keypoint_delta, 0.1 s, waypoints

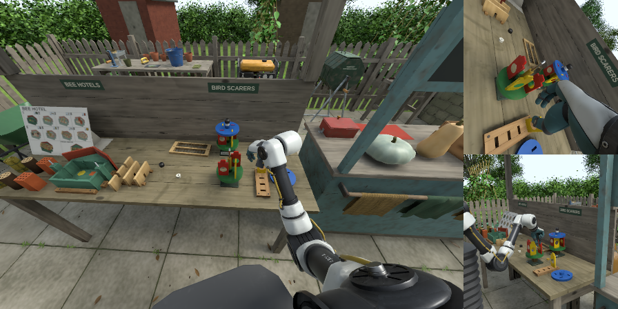R 110 493 488, 8 98 19, -67 -8 73, 24, tips 15 27 124, 24 66 125, 6 66 125, -10 40 66, -21 39 60. Base. Camera 689, 0 68 73, 100 0 0

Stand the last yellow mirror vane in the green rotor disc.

R529503523496502480504502497t500499500i500500500m500501500r500500500l500500500 B500500500
